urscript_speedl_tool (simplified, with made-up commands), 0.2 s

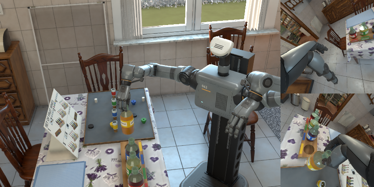R -130 1051 1532, 1 100 1, -38 2 -92, 24, tips 16 24 123, 25 64 125, 6 66 125, -13 42 57. L 391 862 1085, -1 100 0, 78 1 62, 96, tips 17 13 122, 29 -106 123, 6 -107 125, -18 -107 121. Base. Camera 1321, -2 53 85, 100 4 0

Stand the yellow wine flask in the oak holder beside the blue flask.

right: speedl(in_tool([0.127, 0.179, 0.046, -0.02, 0.01, -0.35]), a=5)
right: rq_move(229)
right: set_thumb([0.000, 0.000, 0.000])
right: set_index([0.000, 0.000, 0.000])
right: set_middle([0.000, 0.000, 0.000])
right: set_ring([0.000, 0.000, 0.000])
left: speedl(in_tool([0.000, 0.000, 0.000, 0.00, 0.00, 0.00]), a=5)
left: rq_move(0)
left: set_thumb([0.000, 0.000, 0.000])
left: set_index([0.000, 0.000, 0.000])
left: set_middle([0.000, 0.000, 0.000])
left: set_ring([0.000, 0.000, 0.000])
set_base([0.000, 0.000, 0.00])
